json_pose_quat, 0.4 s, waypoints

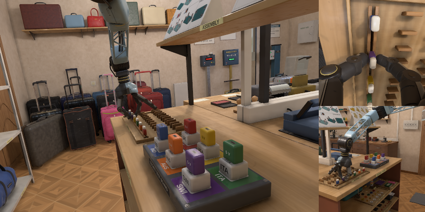R 742 151 45, 10 -4 -99, 94 -33 10, 12, tips 0 -18 176, 30 124 157, 0 17 178, -30 125 157. Camera 247 -771 304, 58 78 -21, 79 -61 -9
{"arm": {"position": [0.742, 0.151, 0.045], "rotation": [0.042, 0.816, 0.576, 0.028], "gripper": 0.012, "thumb": [0.000, -0.018, 0.176], "index": [0.030, 0.124, 0.157], "middle": [0.000, 0.017, 0.178], "ring": [-0.030, 0.125, 0.157]}}

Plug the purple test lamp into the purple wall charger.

{"arm": {"position": [0.741, 0.147, 0.076], "gripper": 0.000, "thumb": [0.000, 0.010, 0.162], "index": [0.030, 0.117, 0.163], "middle": [0.000, -0.025, 0.153], "ring": [-0.030, 0.118, 0.163]}}
